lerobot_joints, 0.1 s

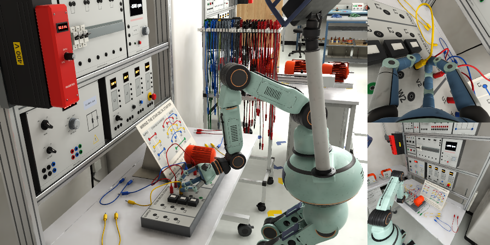R joints -33 46 131 1 -76 72, 430 323 85, 78 52 -34, 60 -78 19, 12, tips 0 -28 147, 7 3 148, -6 3 148. Torso joints 219. Base. Camera -65 1580 881, 33 -87 -36, -94 -34 -3
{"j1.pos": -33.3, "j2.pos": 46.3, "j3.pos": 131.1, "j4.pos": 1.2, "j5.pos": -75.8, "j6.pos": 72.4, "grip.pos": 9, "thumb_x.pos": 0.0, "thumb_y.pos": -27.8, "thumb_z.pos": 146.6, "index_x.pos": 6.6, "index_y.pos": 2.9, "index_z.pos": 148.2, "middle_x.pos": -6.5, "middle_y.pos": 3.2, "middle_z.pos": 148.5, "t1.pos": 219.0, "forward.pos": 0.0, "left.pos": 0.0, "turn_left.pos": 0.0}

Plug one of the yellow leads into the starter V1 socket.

{"j1.pos": -33.2, "j2.pos": 46.8, "j3.pos": 130.8, "j4.pos": 1.2, "j5.pos": -76.1, "j6.pos": 72.4, "grip.pos": 0, "thumb_x.pos": 0.0, "thumb_y.pos": -22.8, "thumb_z.pos": 146.7, "index_x.pos": 3.5, "index_y.pos": 2.2, "index_z.pos": 147.0, "middle_x.pos": -3.1, "middle_y.pos": 1.8, "middle_z.pos": 147.0, "t1.pos": 219.0, "forward.pos": 0.0, "left.pos": 0.0, "turn_left.pos": 0.0}
